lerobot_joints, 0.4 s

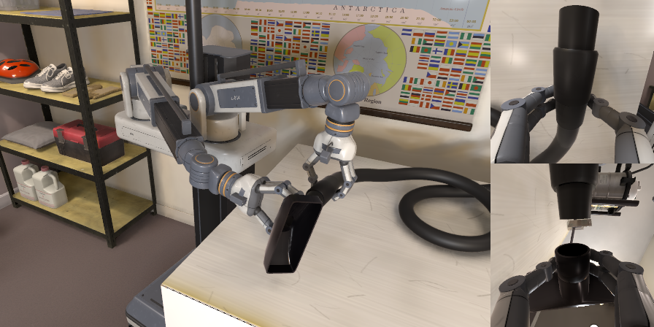R joints -59 85 234 85 -30 -94, 384 634 127, 0 99 -12, -11 12 99, 37, tips 0 -26 144, 12 27 146, -12 27 146. L joints 70 106 111 1 -111 23, 223 632 117, -1 -8 -100, 5 -100 8, 38, tips 0 27 144, 12 -28 146, -12 -29 146. Torso joints 703. Camera 946 895 558, -74 -50 -45, -57 82 1
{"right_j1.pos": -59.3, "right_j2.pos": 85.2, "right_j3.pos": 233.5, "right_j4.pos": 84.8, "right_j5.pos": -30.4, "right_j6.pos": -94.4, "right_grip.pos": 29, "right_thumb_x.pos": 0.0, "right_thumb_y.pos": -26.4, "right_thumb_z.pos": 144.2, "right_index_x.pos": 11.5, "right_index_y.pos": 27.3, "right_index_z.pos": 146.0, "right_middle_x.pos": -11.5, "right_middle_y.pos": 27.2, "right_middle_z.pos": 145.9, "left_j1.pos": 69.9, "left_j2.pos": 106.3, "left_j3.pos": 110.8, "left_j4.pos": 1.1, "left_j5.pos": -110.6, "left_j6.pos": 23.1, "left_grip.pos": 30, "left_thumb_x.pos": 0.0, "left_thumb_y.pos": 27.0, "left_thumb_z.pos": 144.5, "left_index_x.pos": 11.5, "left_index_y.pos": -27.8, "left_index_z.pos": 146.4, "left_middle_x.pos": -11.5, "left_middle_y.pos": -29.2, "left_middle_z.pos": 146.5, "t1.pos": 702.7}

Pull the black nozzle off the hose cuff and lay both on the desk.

{"right_j1.pos": -57.9, "right_j2.pos": 87.2, "right_j3.pos": 232.2, "right_j4.pos": 70.2, "right_j5.pos": -37.6, "right_j6.pos": -89.5, "right_grip.pos": 17, "right_thumb_x.pos": 0.0, "right_thumb_y.pos": 10.5, "right_thumb_z.pos": 125.3, "right_index_x.pos": 11.5, "right_index_y.pos": -4.5, "right_index_z.pos": 134.0, "right_middle_x.pos": -11.5, "right_middle_y.pos": -3.6, "right_middle_z.pos": 134.0, "left_j1.pos": 72.5, "left_j2.pos": 105.8, "left_j3.pos": 124.8, "left_j4.pos": -3.4, "left_j5.pos": -109.3, "left_j6.pos": 4.2, "left_grip.pos": 19, "left_thumb_x.pos": 0.0, "left_thumb_y.pos": -10.9, "left_thumb_z.pos": 124.6, "left_index_x.pos": 11.5, "left_index_y.pos": 5.0, "left_index_z.pos": 133.5, "left_middle_x.pos": -11.5, "left_middle_y.pos": 3.9, "left_middle_z.pos": 133.4, "t1.pos": 702.8}
